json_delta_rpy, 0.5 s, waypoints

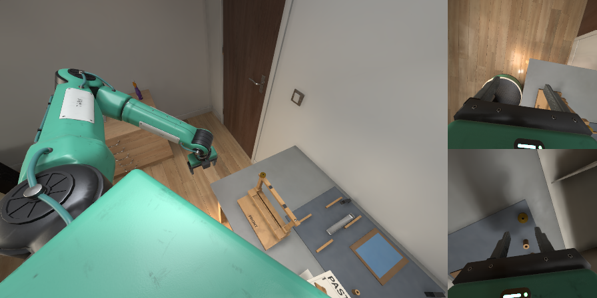R 317 -540 78, 0 0 -100, -71 70 0, 53. L 417 341 312, 8 15 -98, 86 -51 -1, 97. Base. Head 32 50. Camera 119 40 934, 54 34 -77, 53 -85 0

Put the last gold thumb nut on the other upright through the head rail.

{"right": {"position": {"x": -19.9, "y": -14.6, "z": -5.8}, "rotation": {"roll": -0.5, "pitch": -0.3, "yaw": 3.0}}, "left": {"position": {"x": 0.2, "y": 0.3, "z": -0.1}}}
